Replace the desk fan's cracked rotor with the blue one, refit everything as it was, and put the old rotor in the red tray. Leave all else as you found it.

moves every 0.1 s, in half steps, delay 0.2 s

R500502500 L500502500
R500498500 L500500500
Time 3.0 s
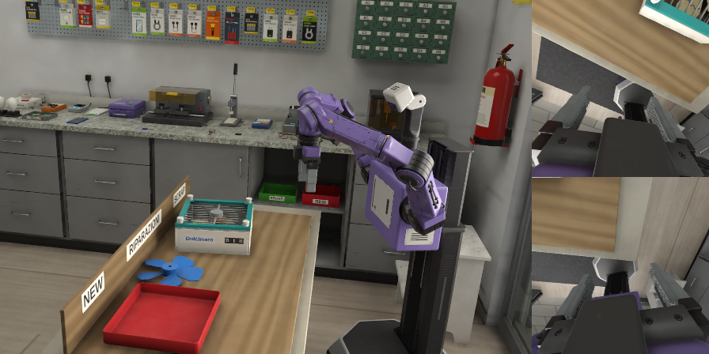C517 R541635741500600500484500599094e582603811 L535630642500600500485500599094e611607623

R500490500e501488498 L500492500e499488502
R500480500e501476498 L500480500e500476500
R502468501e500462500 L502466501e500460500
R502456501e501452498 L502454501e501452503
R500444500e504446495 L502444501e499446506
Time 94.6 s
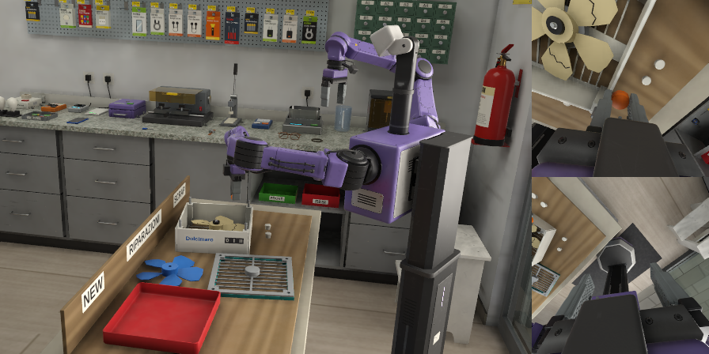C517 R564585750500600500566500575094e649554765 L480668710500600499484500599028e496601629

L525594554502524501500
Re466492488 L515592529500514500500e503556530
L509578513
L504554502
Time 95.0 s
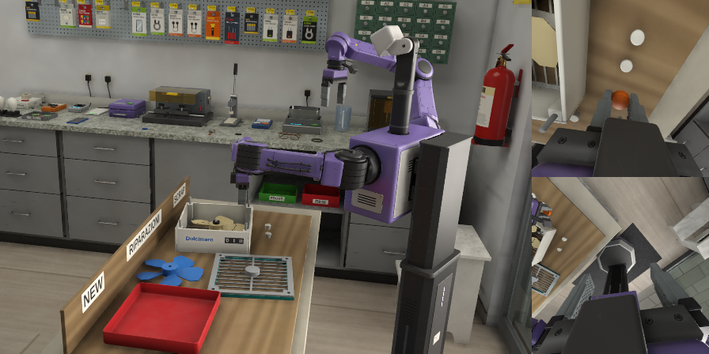C517 R564585750500600500566500575094e649554765 L485683721500600499501501600028e497609641

L503536499502500501500
L503518499
L503508499502500501514
L503502499500500500500
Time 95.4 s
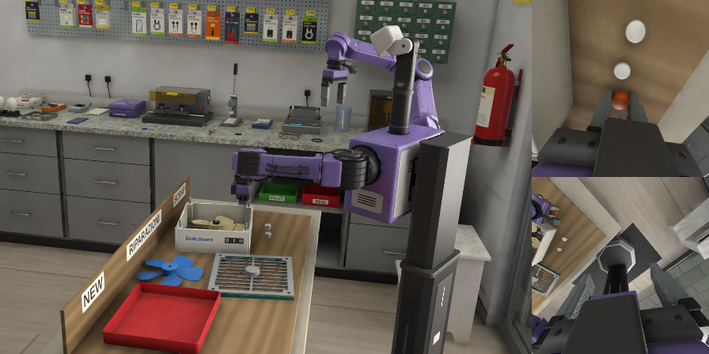C517 R564585750500600500566500575094e649554765 L485691722500600500502500600028e497613642

hold
hold
hold
hold
L504480500
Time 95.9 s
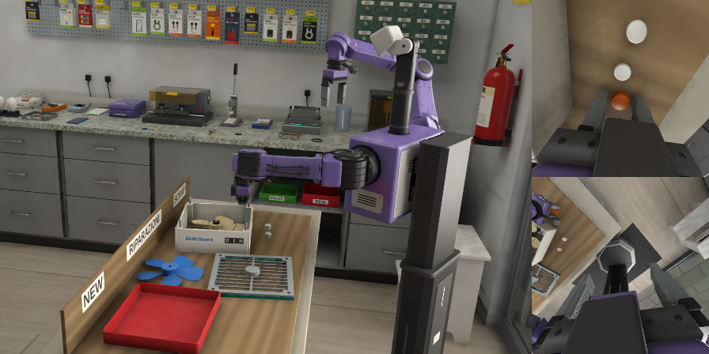C517 R564585750500600500566500575094e649554765 L485691722500600500502500600042e497613642

L503458499
L500426491e495474478
L496406480500500500497e494466462
L488396461e493464446
L477400438e493464430
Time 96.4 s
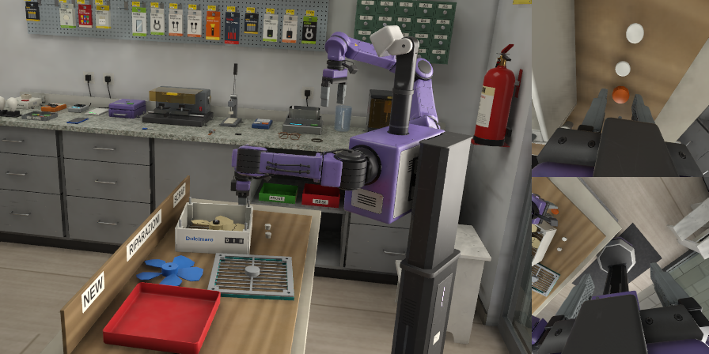C517 R564585750500600500566500575094e649555765 L484682721500600500502500600042e496608639

L467416416e495478413
L462434400
L458454389
L456468384
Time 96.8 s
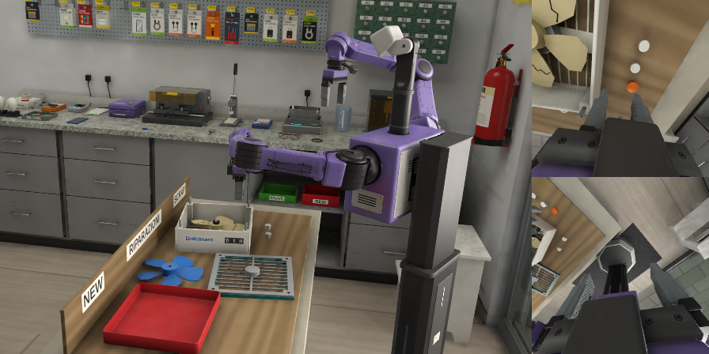C517 R564585750500600500566500575094e649555765 L479665709500600501502499600039e496601625

L453482380e514514400
L453492380e520522403
L459510387e522530413
L466526404
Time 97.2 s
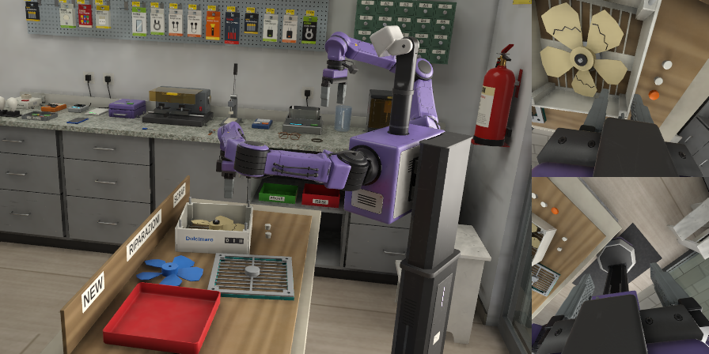C517 R564585750500600500566500575094e649554765 L471659688500600501502499600039e498602606

L479540437
L491542472
L499528493
hold
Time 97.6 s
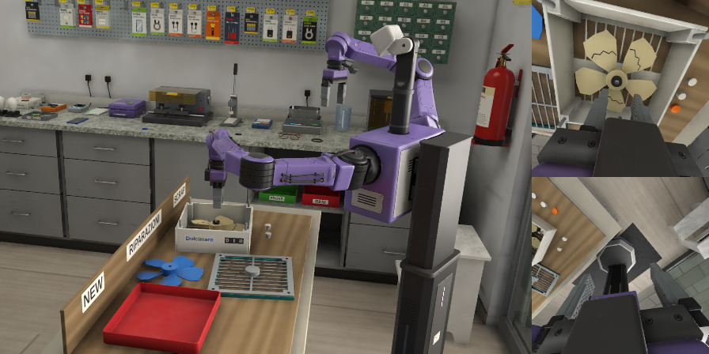C517 R564585750500600500566500575094e649554765 L465664673500600501502499600039e501605596

hold
L504500500
hold
L504502500500500500497
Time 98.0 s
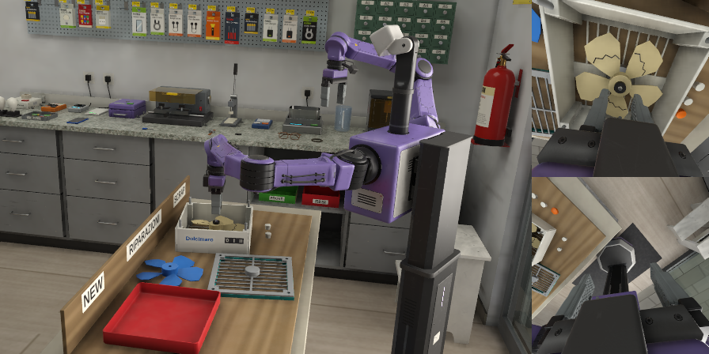C517 R564585750500600500566500575094e649554765 L464666673500600500502500600039e501606596

L504514500
L504530500
L504544500
L504548500
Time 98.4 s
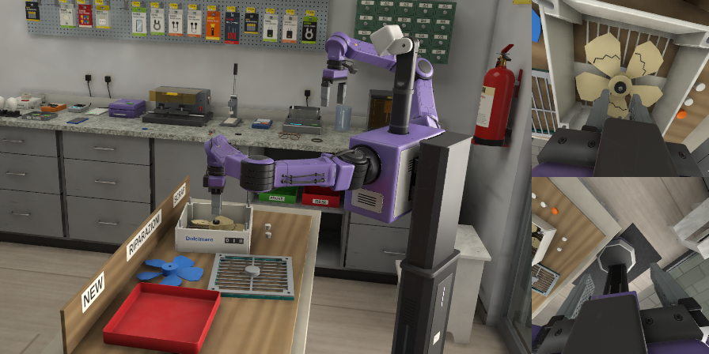C517 R564585750500600500566500575094e649554765 L464668672500600500502500600036e501606596

L504542500
L504528500
L504514500
hold
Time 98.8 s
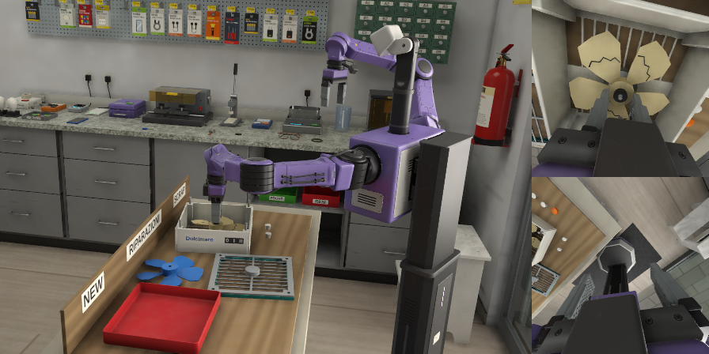C517 R564585750500600500566500575094e649554765 L464676672500600500502500600036e501608597

hold
L504500502500500500464
hold
hold
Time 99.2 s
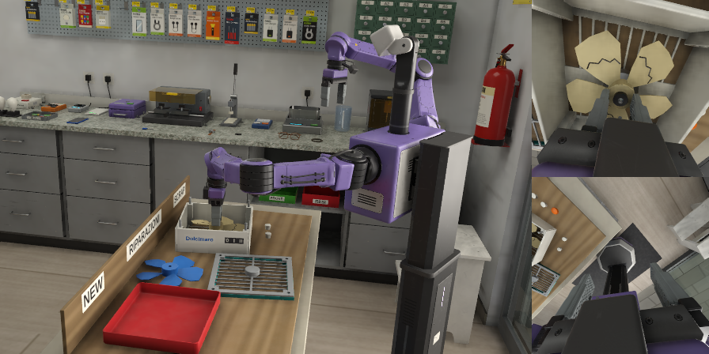C517 R564585750500600500566500575094e649554765 L464677672500600500502500600036e501608597

hold
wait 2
L503482499
L503460499
L504432500
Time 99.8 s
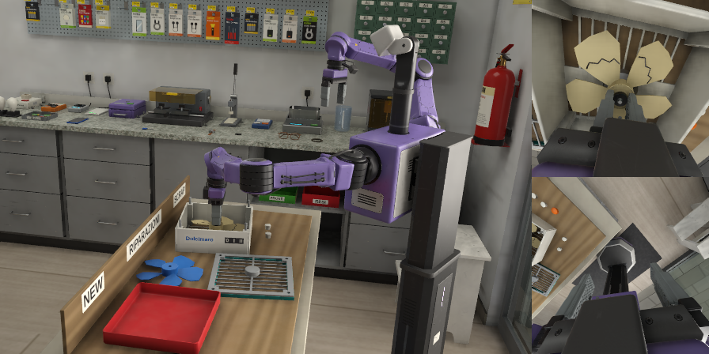C517 R564585750500600500566500575094e649554765 L464676672500600500502500600023e501608597

L508416506
L526426530e493488519
L543450558
L561478585
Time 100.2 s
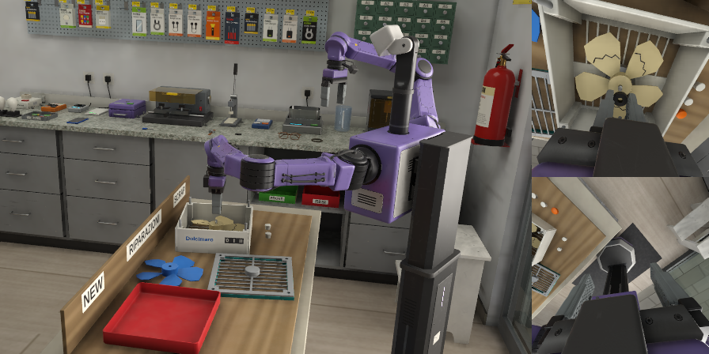C517 R564585750500600500566500575094e649554765 L465663674500600501502499600023e501604597

L569490602
L577500608e480492579
L579504609e484494585
L577514608e487500591
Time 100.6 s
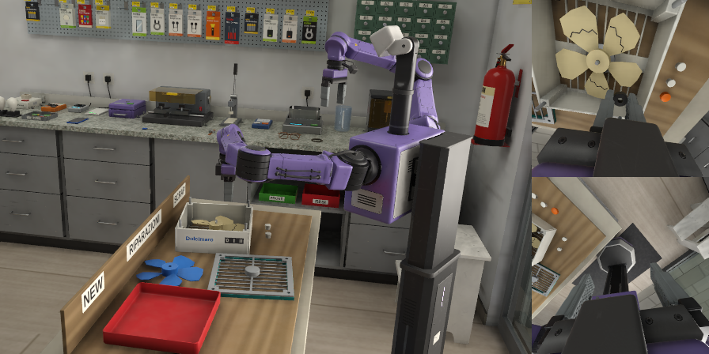C517 R564585750500600500566500575094e649554765 L476660691500600500502500600023e498601610

L573524606e493504590
L569548597e496516587
L562570588e499530575
L548596567e500550560
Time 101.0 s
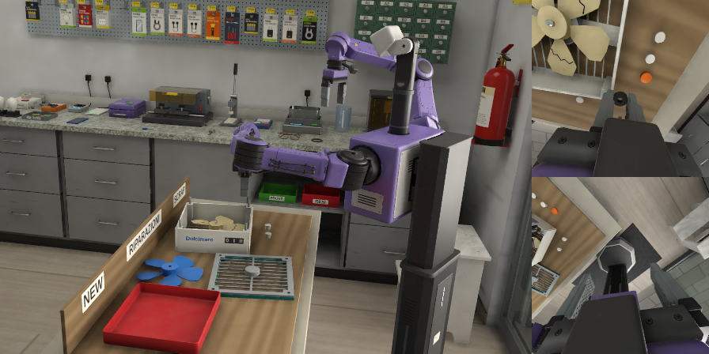C517 R564585750500600500566500575094e649554765 L490664710500600499502501600023e496600628

L534610545e501558545
L519604525e500558524
L508588511e501550512
L504562502e499538497
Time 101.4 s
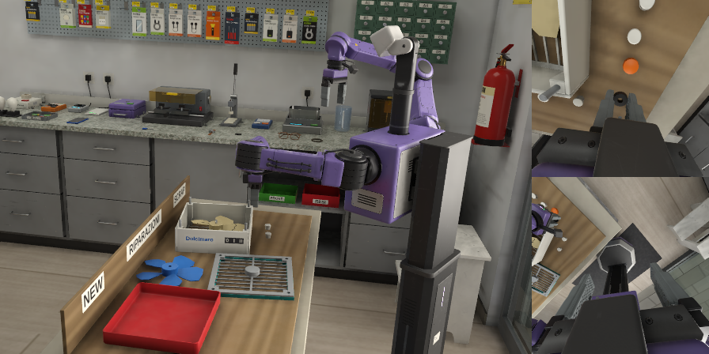C517 R564585750500600500566500575094e649554765 L496682720501600499502501600023e496608639

L503540499
L503520499
L503508499499500502513
hold
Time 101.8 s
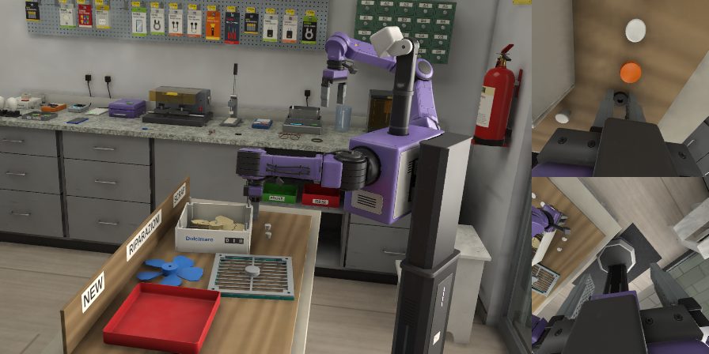C517 R564585750500600500566500575094e649555765 L496691720500600500502500600023e497612640

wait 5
L502500501
hold
L502500501
hold
hold
L502484501
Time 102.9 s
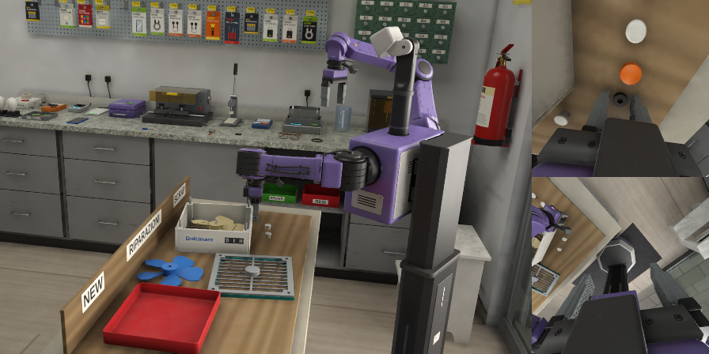C517 R564585750500600500566500575094e649555765 L496691720500600500502500600036e497612641

L503462499
L500430496e495478478
L498408490500500500528
L490394480
L481394466e496460447
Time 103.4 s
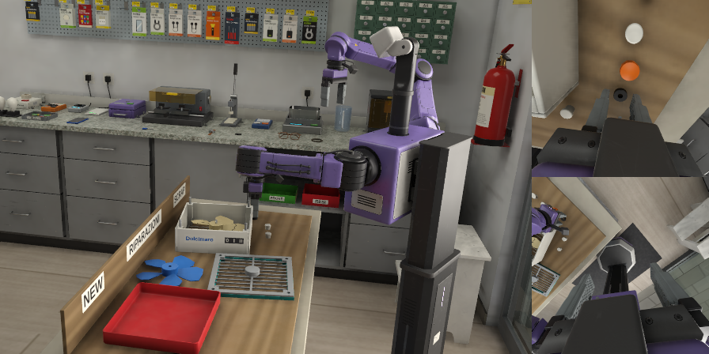C517 R564585750500600500566500575094e649554765 L496683720500600500502500600041e496607638

L466402446e497468428
L455418427e499480415
L444440413e501492405
L438462404e505504402
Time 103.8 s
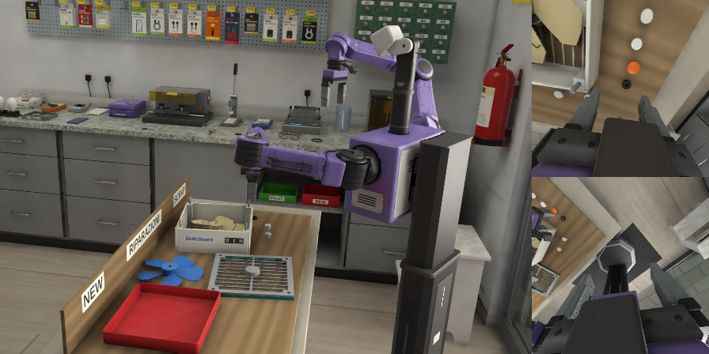C517 R564585750500600500566500575094e649554765 L491664713500600500502500600064e496599628

L436482398e508514404
L433496395e512518410
L433506395e516528412
L434514397
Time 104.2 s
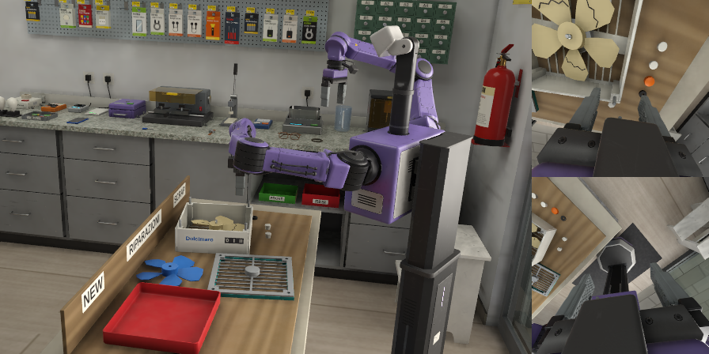C517 R564585750500600500566500575094e649555765 L479657695500600501502499600064e497600611

L441528405
L449540420
L469546450
L487542476
